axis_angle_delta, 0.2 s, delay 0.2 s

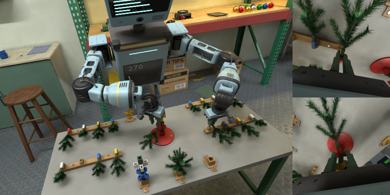R 453 -28 142, -12 12 -99, -70 -71 0, 30. L 505 279 90, -26 -1 -97, 4 -100 0, 11. Base. Camera 1113 -186 769, -82 15 -56, 24 97 -9

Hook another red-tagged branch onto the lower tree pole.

right position: -3.1 -9.6 0.4; rotation: 0.07 0.11 0.99 7.5
left position: -1.0 -8.4 1.7; rotation: 0.07 -0.04 1.00 15.6; gripper: 0.0
base: 0.0 0.0 0.0
